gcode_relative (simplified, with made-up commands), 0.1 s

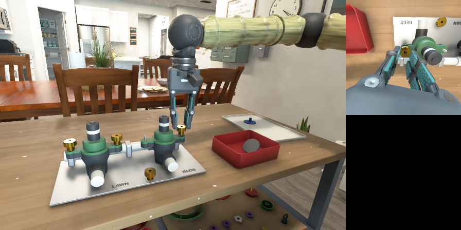R 641 111 920, 0 0 -100, 46 89 0, 25. Camera 221 424 1105, 79 -53 -31, -55 -83 4

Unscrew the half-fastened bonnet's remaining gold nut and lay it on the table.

G91 G1 X0.7 Y2.3 Z0.0 A0.0 B0.2 C8.9 S19.3
